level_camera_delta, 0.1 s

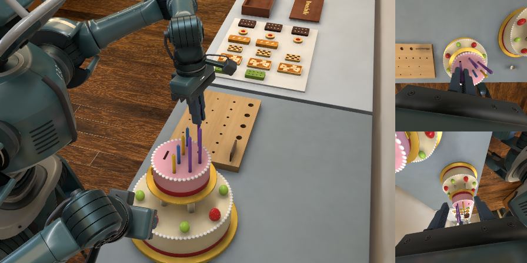R -112 630 486, 12 79 60, -98 0 20, 60. L 3 630 773, 12 99 -7, -50 0 -87, 7. Base. Camera 1822, 0 66 75, 100 0 0

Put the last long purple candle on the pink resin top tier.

R500500500500500500500 L500502500500500500497 B500500500
